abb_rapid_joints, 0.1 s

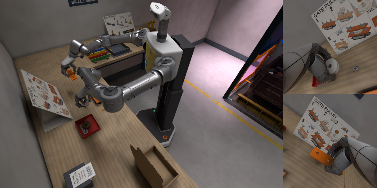R joints 59 46 -48 104 52 -76 42, 722 -144 192, 0 0 -100, 93 36 0, 32, tips 14 24 134, 26 72 135, 7 73 135, -12 46 60. L joints 81 46 -78 101 -128 90 -77, 635 121 124, 1 0 -100, -88 -48 0, 51, tips 13 -16 134, 26 -83 135, 7 -83 135, -11 -46 61. Torso joints 757. Base. Camera 461 879 938, -22 -66 -72, -96 27 4
T_ROB_R: MoveAbsJ [59.2,45.8,-48.3,104.4,51.6,-75.8,41.9], vmax, fine, tool0;
T_ROB_R: g_MoveTo 32.0;
T_ROB_R: Set_thumb [14.3,24.2,133.8];
T_ROB_R: Set_index [25.5,72.2,135.0];
T_ROB_R: Set_middle [7.4,72.6,135.2];
T_ROB_R: Set_ring [-11.6,46.2,60.0];
T_ROB_L: MoveAbsJ [81.3,45.5,-78.4,100.6,-127.6,89.5,-77.5], vmax, fine, tool0;
T_ROB_L: g_MoveTo 50.9;
T_ROB_L: Set_thumb [12.9,-15.9,133.8];
T_ROB_L: Set_index [25.7,-82.7,135.4];
T_ROB_L: Set_middle [6.6,-83.4,135.5];
T_ROB_L: Set_ring [-10.6,-46.5,60.5];
Set_torso [757.0];
Set_base [0.0,0.0,0.0];

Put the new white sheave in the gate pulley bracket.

T_ROB_R: MoveAbsJ [59.2,45.9,-48.2,104.5,51.6,-75.9,42.0], vmax, fine, tool0;
T_ROB_R: g_MoveTo 17.1;
T_ROB_R: Set_thumb [7.3,56.2,122.8];
T_ROB_R: Set_index [23.5,56.9,130.1];
T_ROB_R: Set_middle [6.4,57.7,129.4];
T_ROB_R: Set_ring [-11.6,46.1,60.2];
T_ROB_L: MoveAbsJ [82.9,40.0,-78.5,102.2,-127.4,91.9,-75.4], vmax, fine, tool0;
T_ROB_L: g_MoveTo 36.5;
T_ROB_L: Set_thumb [12.9,-29.9,131.8];
T_ROB_L: Set_index [24.8,-75.0,134.5];
T_ROB_L: Set_middle [6.6,-76.6,134.1];
T_ROB_L: Set_ring [-10.6,-45.9,60.6];
Set_base [0.1,0.0,0.0];
